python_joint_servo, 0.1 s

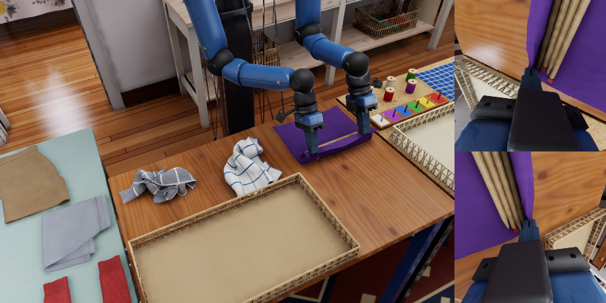R joints -29 9 93 -12 -80 -62, 529 -20 55, 44 -1 -90, 90 0 44, 2. L joints -6 2 102 -3 -79 -84, 530 179 55, 44 0 -90, -90 0 -44, 2. Torso joints 705. Base. Camera 1200 -554 872, -67 24 -70, 40 91 -7
right.servo_j([-0.497, 0.164, 1.618, -0.214, -1.397, -1.074])
right.gripper.move(0.002)
left.servo_j([-0.101, 0.035, 1.776, -0.048, -1.372, -1.471])
left.gripper.move(0.002)
torso.move(0.705)
base.move(0.000, 0.000, 0.000)

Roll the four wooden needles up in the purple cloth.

right.servo_j([-0.532, 0.087, 1.678, -0.277, -1.301, -1.022])
right.gripper.move(0.000)
left.servo_j([-0.107, -0.049, 1.838, -0.056, -1.258, -1.460])
left.gripper.move(0.000)
